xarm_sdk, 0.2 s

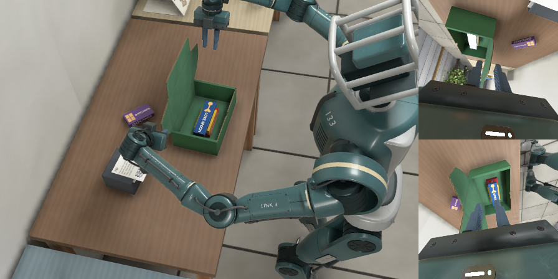R 554 -290 1074, 0 28 -96, -100 1 1, 26. L 614 65 1016, -1 -75 -66, 100 -1 -1, 26. Base. Camera 168 845 2222, 19 -54 -82, -96 -29 -3
right.set_servo_cartesian([553.6, -290.1, 1073.8, 179.5, 16.1, -90.7])
right.set_gripper_position(201)
left.set_servo_cartesian([613.9, 64.8, 1015.7, -179.5, 48.5, 90.0])
left.set_gripper_position(202)
base.move(0.0, 0.0, 0.0)

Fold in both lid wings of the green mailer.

right.set_servo_cartesian([593.1, -318.9, 1075.8, 179.6, 15.9, -90.6])
left.set_servo_cartesian([620.4, 58.7, 1018.8, -179.7, 49.6, 90.2])
base.move(0.0, -0.1, 0.0)
